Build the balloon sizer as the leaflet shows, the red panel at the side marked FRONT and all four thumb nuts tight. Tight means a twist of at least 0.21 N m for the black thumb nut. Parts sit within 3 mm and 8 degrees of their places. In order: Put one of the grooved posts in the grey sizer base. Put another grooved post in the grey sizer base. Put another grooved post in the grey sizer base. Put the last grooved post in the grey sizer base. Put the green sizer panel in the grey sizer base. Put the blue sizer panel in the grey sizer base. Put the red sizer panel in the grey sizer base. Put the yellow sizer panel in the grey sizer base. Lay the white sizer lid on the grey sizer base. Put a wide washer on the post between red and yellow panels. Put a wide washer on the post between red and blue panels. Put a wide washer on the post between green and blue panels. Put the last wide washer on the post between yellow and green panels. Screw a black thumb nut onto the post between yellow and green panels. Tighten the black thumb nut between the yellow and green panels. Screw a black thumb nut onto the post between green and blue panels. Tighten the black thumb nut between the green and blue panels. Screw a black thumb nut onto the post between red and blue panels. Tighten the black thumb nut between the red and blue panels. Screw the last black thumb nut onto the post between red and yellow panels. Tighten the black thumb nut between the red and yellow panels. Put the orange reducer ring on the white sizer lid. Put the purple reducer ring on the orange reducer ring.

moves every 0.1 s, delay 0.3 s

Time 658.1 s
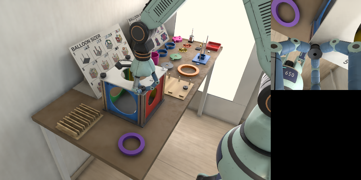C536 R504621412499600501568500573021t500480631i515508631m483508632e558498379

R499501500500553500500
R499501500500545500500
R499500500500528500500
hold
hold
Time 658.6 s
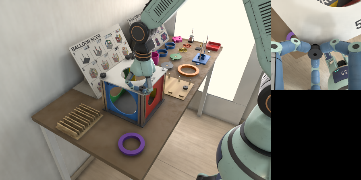C536 R504621412499600500599501486021t500480631i515509631m483508632e558498379

hold
R499501500500497500500t500502499i496498498m505497497
R498501500500493500500t500501500i499500500m501500500
R498500500500481500500t500498500i502501500m498501500
R499501500500467500500t500496500i503501500m497501500
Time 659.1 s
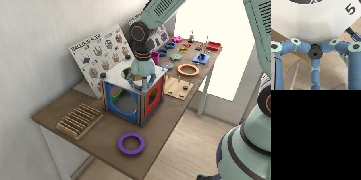C536 R504621411499600500593501462022t500480631i515509632m483509632e558498379

R499501500500455500500
R500500500500447500500t500499500m499501500
R500500500500445500500
R500500500500443500500i501501500m500501500
R500500500500443500500
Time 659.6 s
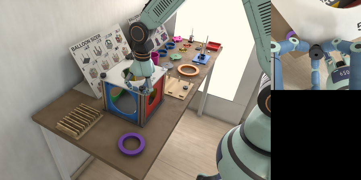C536 R504621411499600500600501509028t500477631i518511632m480510632e558498379

R500500500500444500500t500499501i501501500
R500500500500444500500m500501500
R500500500500444500500i501500500
R500500500500443500500
R500500500500444500500
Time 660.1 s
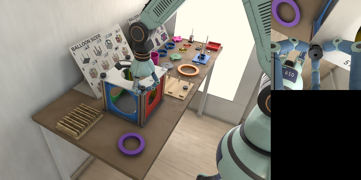C536 R504621411499600501530500595030t500477632i520512632m480511632e558498379

R500500500500444500500
R500500500500443500500
R500500500500443499500
R500500500500444499500
R500500500500444500500
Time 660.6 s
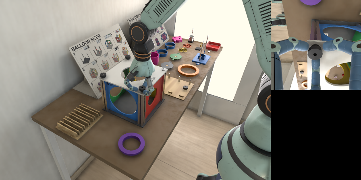C536 R504621411499600501430499571031t500476632i520511632m480512632e558498379

R500500500500444500500
R500500500500443500500
R500500500500443500500
R500500500500444500500
R500500500500443500500
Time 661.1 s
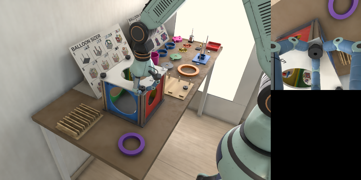C536 R504621411499600500404499471031t500476632i520511632m480512632e558498379

R500500500501444500500
R500500500501443500500
R500500500500444499500
R500500500500443499500
R500500500500443500500
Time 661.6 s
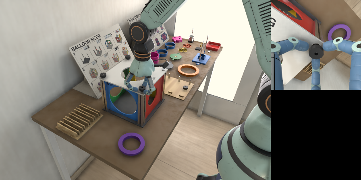C536 R504621411499600500470500405031t500476632i520511632m480512632e558498379

R500500500500447500500
R500500500500467500500
R500500500
hold
hold
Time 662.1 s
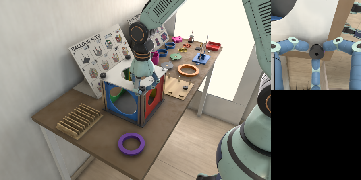C536 R504621411499600501568501427031t500476632i520511632m480512632e558498379

R501499500500502500500t500505500i496498500m504498500
R501499500500504500500
R500499500500509500500t500505500m504498500
R500499500500517500500t500504500m499500500
R500499500500530500500t500500499i498499499m503498498
